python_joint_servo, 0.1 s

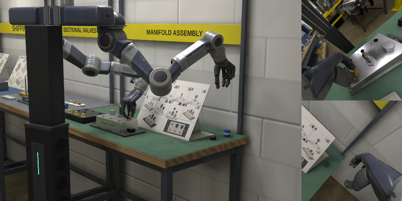R joints 89 60 -46 81 63 -87 -24, 403 -589 290, 0 0 -100, 99 -10 0, 49, tips 15 15 124, 24 79 125, 6 79 125, -10 40 66, -21 39 60. L joints -24 62 -62 30 72 -110 -147, 399 -71 87, 0 0 -100, 94 -33 0, 21, tips 14 -28 124, 23 -64 125, 7 -64 125, -10 -43 57, -22 -42 52. Torso joints 775. Base. Camera -1381 -1355 571, 83 53 -18, 54 -84 0
right.servo_j([1.556, 1.048, -0.801, 1.408, 1.093, -1.524, -0.411])
right.gripper.move(0.049)
right.move_thumb(0.015, 0.015, 0.124)
right.move_index(0.024, 0.079, 0.125)
right.move_middle(0.006, 0.079, 0.125)
right.move_ring(-0.010, 0.040, 0.066)
right.move_little(-0.021, 0.039, 0.060)
left.servo_j([-0.420, 1.076, -1.079, 0.522, 1.259, -1.915, -2.568])
left.gripper.move(0.021)
left.move_thumb(0.014, -0.028, 0.124)
left.move_index(0.023, -0.064, 0.125)
left.move_middle(0.007, -0.064, 0.125)
left.move_ring(-0.010, -0.043, 0.057)
left.move_little(-0.022, -0.042, 0.052)
torso.move(0.775)
base.move(0.000, 0.000, 0.000)

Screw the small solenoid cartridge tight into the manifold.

right.servo_j([1.554, 1.049, -0.802, 1.409, 1.093, -1.524, -0.409])
right.move_index(0.024, 0.078, 0.125)
right.move_middle(0.006, 0.080, 0.125)
right.move_little(-0.021, 0.039, 0.059)
left.servo_j([-0.427, 1.079, -1.082, 0.511, 1.250, -1.918, -2.588])
left.gripper.move(0.019)
left.move_index(0.024, -0.063, 0.125)
left.move_ring(-0.010, -0.043, 0.058)
left.move_little(-0.022, -0.041, 0.053)
